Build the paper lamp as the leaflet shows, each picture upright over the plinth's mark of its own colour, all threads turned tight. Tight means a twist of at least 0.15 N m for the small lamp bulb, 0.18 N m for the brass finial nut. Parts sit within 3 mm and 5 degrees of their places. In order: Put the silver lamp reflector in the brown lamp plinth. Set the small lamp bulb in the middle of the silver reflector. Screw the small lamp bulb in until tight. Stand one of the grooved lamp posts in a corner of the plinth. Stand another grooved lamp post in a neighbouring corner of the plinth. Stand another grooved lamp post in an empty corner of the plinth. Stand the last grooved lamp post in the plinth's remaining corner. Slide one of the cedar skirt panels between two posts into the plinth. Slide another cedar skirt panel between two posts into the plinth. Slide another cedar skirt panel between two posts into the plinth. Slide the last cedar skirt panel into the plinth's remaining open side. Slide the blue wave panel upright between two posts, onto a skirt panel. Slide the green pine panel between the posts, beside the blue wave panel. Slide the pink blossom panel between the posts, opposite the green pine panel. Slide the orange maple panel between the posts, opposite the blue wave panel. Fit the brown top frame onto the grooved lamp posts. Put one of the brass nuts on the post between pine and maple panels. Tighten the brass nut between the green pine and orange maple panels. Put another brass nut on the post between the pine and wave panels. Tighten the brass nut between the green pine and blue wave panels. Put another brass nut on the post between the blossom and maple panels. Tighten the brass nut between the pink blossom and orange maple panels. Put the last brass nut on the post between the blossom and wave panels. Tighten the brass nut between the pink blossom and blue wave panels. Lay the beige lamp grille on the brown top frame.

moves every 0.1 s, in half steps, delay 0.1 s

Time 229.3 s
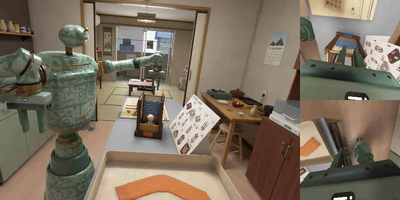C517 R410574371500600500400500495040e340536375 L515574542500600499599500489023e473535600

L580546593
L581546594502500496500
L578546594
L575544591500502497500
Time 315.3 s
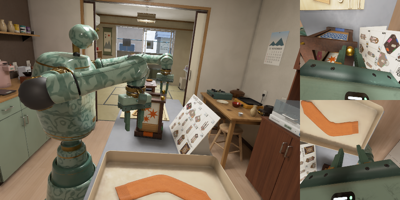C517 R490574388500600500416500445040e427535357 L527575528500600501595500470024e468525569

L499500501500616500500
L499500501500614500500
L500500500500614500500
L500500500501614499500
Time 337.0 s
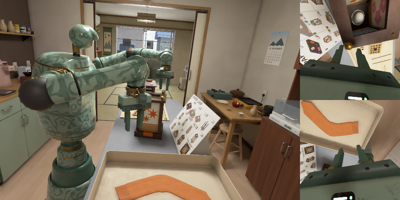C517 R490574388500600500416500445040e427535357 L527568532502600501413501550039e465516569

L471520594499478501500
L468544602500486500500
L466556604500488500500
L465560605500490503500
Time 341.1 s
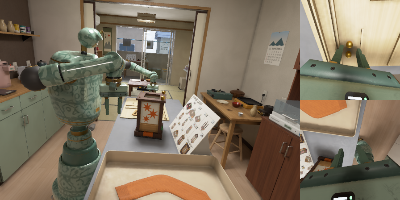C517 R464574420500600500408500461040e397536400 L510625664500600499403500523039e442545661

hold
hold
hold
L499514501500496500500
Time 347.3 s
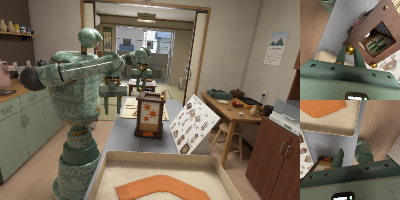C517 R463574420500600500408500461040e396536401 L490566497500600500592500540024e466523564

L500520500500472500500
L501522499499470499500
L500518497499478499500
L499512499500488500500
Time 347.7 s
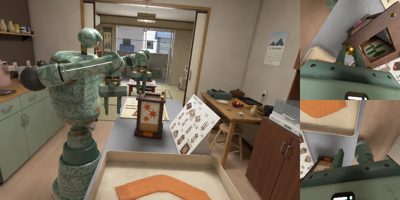C517 R463574420500600500408500461040e396536401 L490570497501600500582500557024e467526565

L497506500500494500500
hold
hold
hold
hold
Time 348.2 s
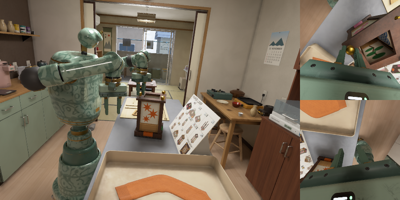C517 R463574420500600500408500461040e396536401 L490572496501600500580500561024e467528565

L499500501503500500500
L499504501
L499506501
L499508501
L499508501
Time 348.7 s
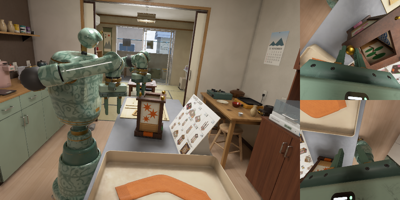C517 R463574420500600500408500461040e396536401 L490573496501600501580499561024e467528564

L500508500
L500508500
hold
L499498501
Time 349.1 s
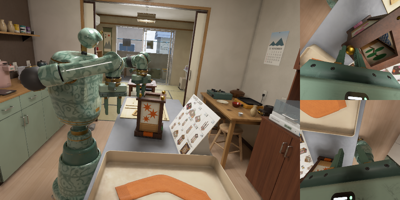C517 R463574420500600500408500461040e396536401 L490574496500600501580499561024e467529564

hold
hold
hold
hold
hold
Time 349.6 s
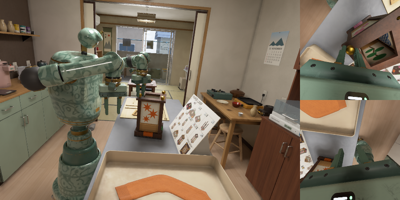C517 R463574420500600500408500461040e396536401 L490574496500600501580499561024e467529564

L500500500500546500500
L499500499499590499500
L497500500499612499500
L497500500500612500500
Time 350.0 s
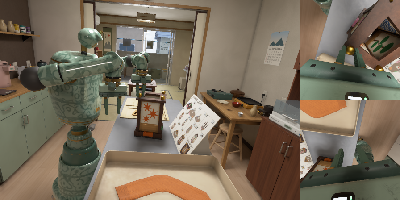C517 R463574420500600500408500461040e396536401 L490574496501600500597499524024e467528564

L499500501500614500500
L499500501499614499500
L497500503499612499500
L497502503499612499500
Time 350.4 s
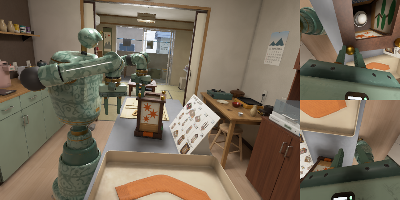C517 R463574420500600500408500461040e396536401 L489574496500600501584500445024e467525565

L499502501499612499500
L500502503499610499500
L500502503499612499500
L501502501499612499500
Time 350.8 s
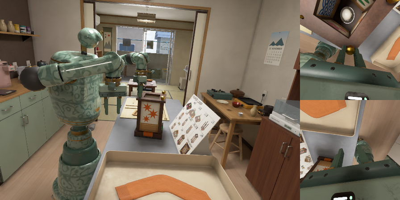C517 R463574420500600500408500461040e396536401 L489574497500600501519501402024e466523565

L501502501499614499500
L501502501499612499500
L501502501500612500500
L501502501500614500500
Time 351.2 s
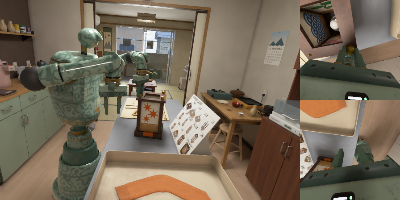C517 R463574421500600500408500461040e396536401 L489574497501600501441501419024e466521566

L500502500499612501500
L500502500499612501500
L500502500500614500500
L500502500500614500500
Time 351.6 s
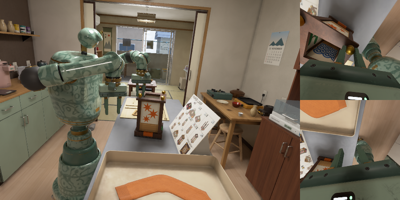C517 R463574421500600500408500461040e396536401 L490574498501600501401501487024e465520566

L501502499499612501500
L501502499499612501500
L500502497500614500500
L499502499500612500500
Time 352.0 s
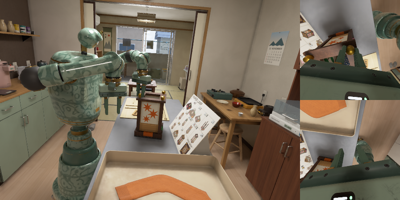C517 R463574420500600500408500461040e396536401 L490574497500600501423500563024e465519565

L499502499500612500500
L499502499500612500500
L500502497500612500500
L500502497500606500500
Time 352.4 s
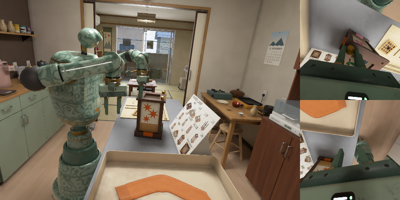C517 R463574420500600500408500461040e396536401 L490574497501600501492499600024e464518564

L499502499500568500500
L500502500500526500500
hold
hold
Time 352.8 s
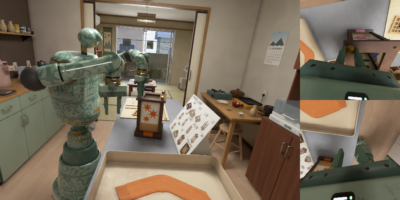C517 R463574420500600500408500461040e396536401 L490574497501600501532499595024e464518564

L497502500500500500510
L497502500500500500509
hold
hold
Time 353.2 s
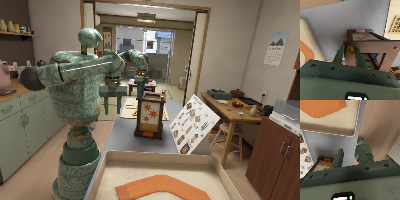C517 R463574420500600500408500461040e396536401 L490574497500600501533499595033e464518564

L500500500499492499500
L499500501499450499500
L497500503500406500500e506508506
L497500503500384500500
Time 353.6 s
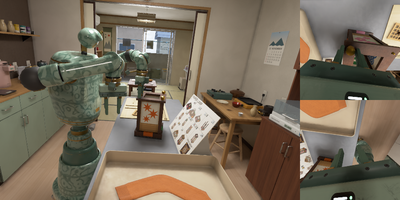C517 R463574420500600500408500461040e396536401 L490575497501600500510499600033e464518564

L500500503500380500500
L497498503500380500500
L497498503500380500500
L497500503500380500500
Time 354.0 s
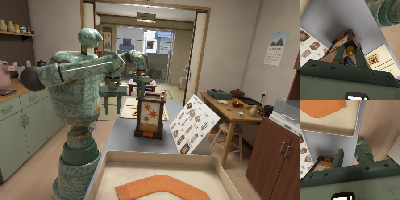C517 R463574420500600500408500461040e396536401 L490575497501600501431500572033e465519565

L497500503500378500500
L496500501500380500500
L497498500500380500500
L497498500500378500500e506514503
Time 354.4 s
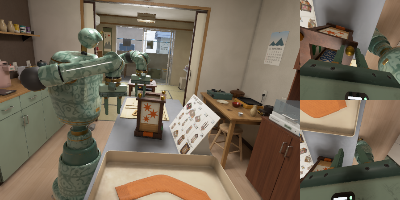C517 R463574420500600500408500461040e396536401 L489575497501600501400501493033e465520566

L496498498500380500500
L497500500500380500500
L497500500500382500500
L497500500500378500500
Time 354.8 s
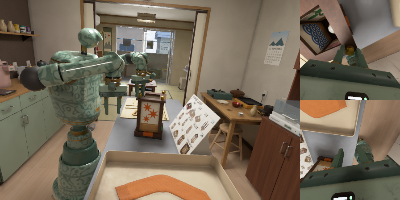C517 R463574420500600500408500461040e396536401 L489575497501600501441501419033e466522566

L499498499501380501500
L500500497501380501500
L500500497500378500500
L499500499500378500500
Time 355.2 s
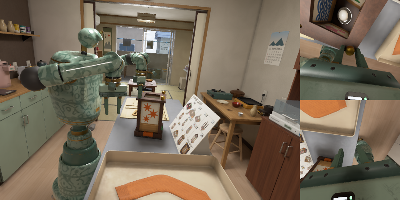C517 R463574420500600500408500461040e396536401 L489575497500600501523501403033e466523565

L500498500500378500500
L500498500501380501500
L500498497501380501500
L501500499500380500500
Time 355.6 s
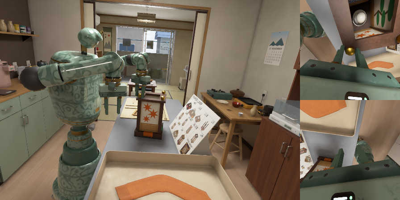C517 R463574420500600500408500461040e396536401 L489575496500600500590500456033e467525565

L501500501500388500484e506516497
L500498503500428500500
L500500500
L500500500500496500500
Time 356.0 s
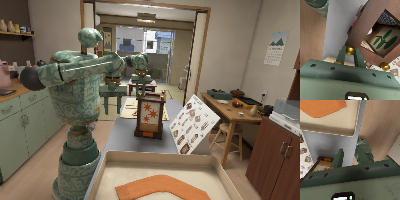C517 R463574420500600500408500461040e396536401 L489575496500600500598500519024e467528565

L499500501500508500500
L499500501500546500500
L497500500500586500490
L496500501500608500500
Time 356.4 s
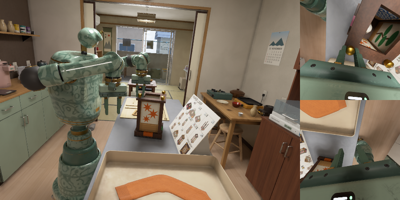C517 R463574420500600500408500461040e396536401 L489575496500600500600500498024e467527565

L496500501499614499500
L497500503499612499500
L499500501499612499500
L499500501499614499500
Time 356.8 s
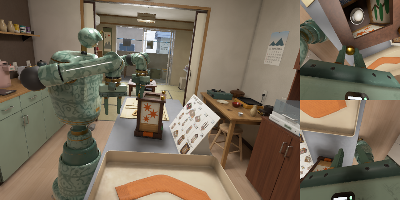C517 R463574420500600500408500461040e396536401 L489575496500600501568500427024e467525565

L499500501499614499500
L500500503499612499500
L500500503499612499500
L501500501499614499500
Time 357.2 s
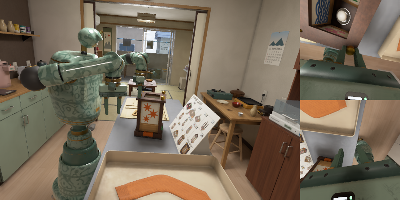C517 R463574420500600500408500461040e396536401 L489575497500600501493501400024e466522565

L501502501497614500500
L501502501497612500500
L500502500499612501500
L500502500500612500500
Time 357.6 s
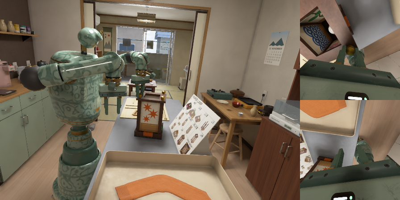C517 R463574421500600500408500461040e396536401 L489575497501600501423501437024e466521566

L500502500499614501500
L500502500499612501500
L501502499499612501500
L501502499499612501500
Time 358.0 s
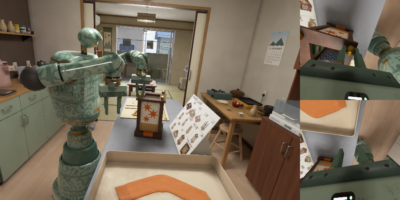C517 R463574421500600500408500461040e396536401 L490575497501600501401501513024e465519566

L500502497500612500500
L499502499499612499500
L499502499497612500500
L500502497499612501500
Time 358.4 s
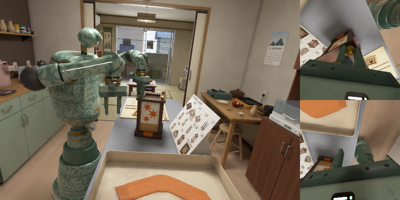C517 R463574420500600500408500461040e396536401 L490575497501600501441500581024e465519565

L500502497500614500500
L499502499499614499500
L499502499499606499500
L499502499499568501500
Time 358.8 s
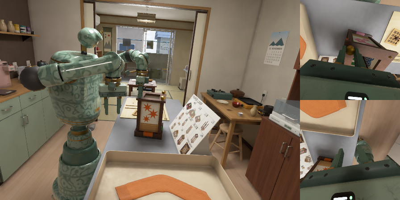C517 R463574420500600500408500461040e396536401 L490575497501600500518499598024e464518565

L499502499499526501500
hold
hold
L500500500500500500500
hold
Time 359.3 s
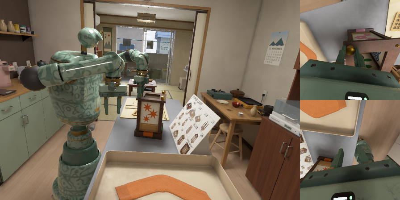C517 R463574420500600500408500461040e396536401 L490575497501600500538499592024e464518564

hold
hold
L499500501500500500510
L499500501500500500509
hold
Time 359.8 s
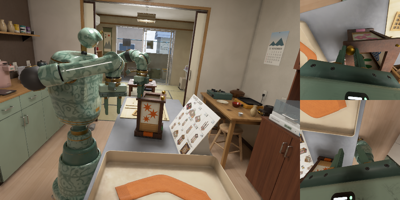C517 R463574420500600500408500461040e396536401 L490575497501600501539499592029e464518564

L500498500
L500498500500496500500
L499498501500460500500
L499500501500414500500
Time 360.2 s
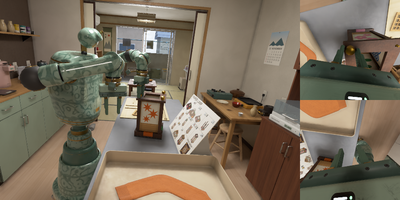C517 R463574420500600500408500461040e396536401 L490575497501600501535499594033e464518564

L499500501500386500500
L500500503500380500500
L498498504500380500500
L497498503500380500500
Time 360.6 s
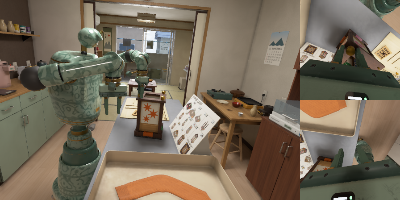C517 R463574420500600500408500461040e396536401 L490575497501600501457500590033e464518564

L497498503500380500500
L497500503500380500500
L497500503500380500500
L497500500500378500500
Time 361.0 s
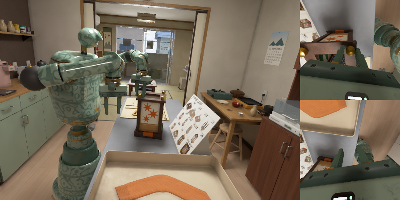C517 R463574420500600500408500461040e396536401 L490575497501600500403501525033e465518565

L497498500500378500500e504508499
L496498498500378500500
L497500500500382500500
L497500500501380501500
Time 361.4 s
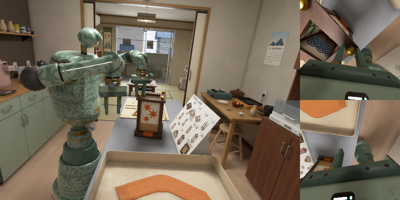C517 R463574420500600500408500461040e396536401 L489575497501600500419501442033e465520566

L497498500501380501500
L497498497501378499500
L497500497501380499500
L499500499500378500500
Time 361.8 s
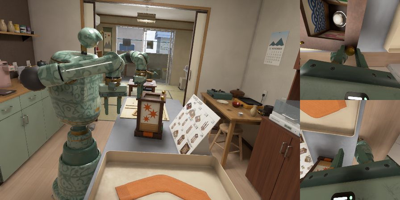C517 R463574420500600500408500461040e396536401 L489575497501600501492501400033e465520565

L500500500500380500500
L500500500500378500500e506514497
L500498497501378501500
L501498499500378500500
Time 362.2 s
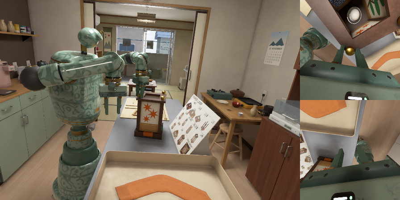C517 R463574420500600500408500461040e396535401 L489575496500600501571500430033e466522565

L501500499500380500500
L501500501500382500484
L501498501500418500500
L500498500500464500500
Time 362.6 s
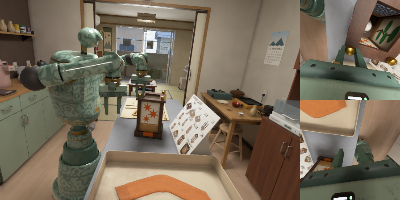C517 R463574420500600500408500461040e396535401 L489575496500600500600500506025e466524565

hold
L499498501500504500500
L499498501500538500500
L497498503500580500490
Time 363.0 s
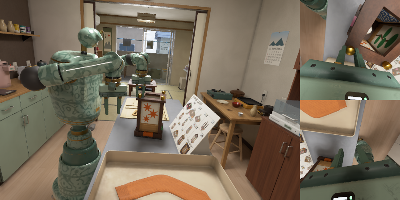C517 R463574420500600500408500461040e396535401 L490575496500600500599500510024e466524565

L496498501500604500500
L496498501500612500500
L497498503500612500500
L497500503499610499500
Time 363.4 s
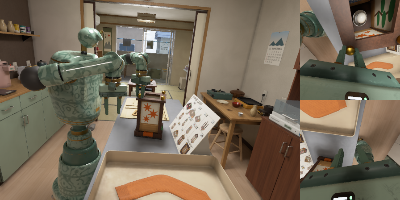C517 R463574420500600500408500461040e396535401 L489575496500600501580501440024e466523565

L497500503499612499500
L499500501499612499500
L500500503500612500500
L501500501499612499500
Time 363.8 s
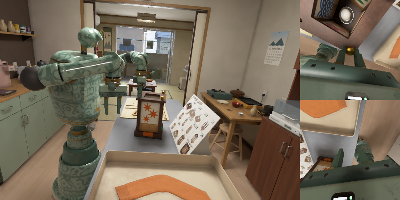C517 R463574421500600500408500461040e396535401 L489575497500600501512501401024e465521565

L501500501497612500500
L501500501497610500500
L501500501497612500500
L500500500499612499500
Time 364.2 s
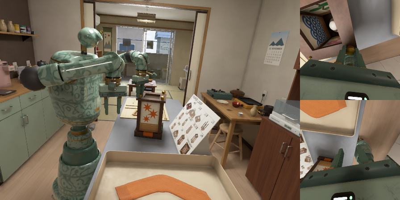C517 R463574421500600500408500461040e396535401 L489575497501600501437501422024e465520565

L500500500500614500500
L500500500500614500500
L501500499500612500500
L501500499500612500500
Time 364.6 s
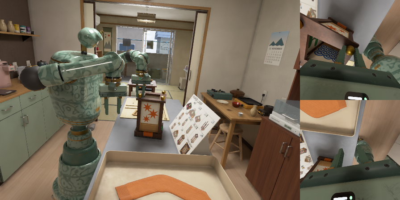C517 R463574421500600500408500461040e396535401 L490575498501600501400501492024e465519566

L500500497499612499500
L500500497497612500500
L500500497499612501500
L500500497500614500500
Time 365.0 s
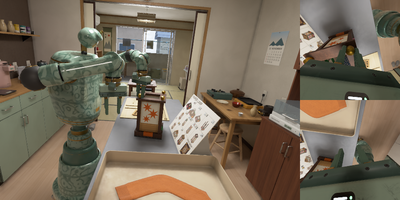C517 R463574421500600500408500461040e396535401 L490575497501600500425500566024e464518565

L497500497499612499500
L497500497499612499500
L497500497499612499500
L497500497499610501500
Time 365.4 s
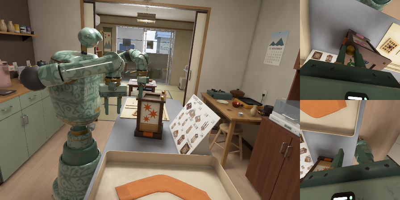C517 R463574421500600500408500461040e396535401 L490575497501600501497499600024e464518565

L499500499499574501500
L499500499499532501500
hold
hold
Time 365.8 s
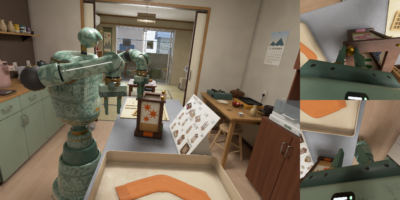C517 R463574420500600500408500461040e396535401 L490575497500600501540499592024e464518564

L499500499499500499510
L499500499499500499509
L499498501499496501500
L500498503499460501500
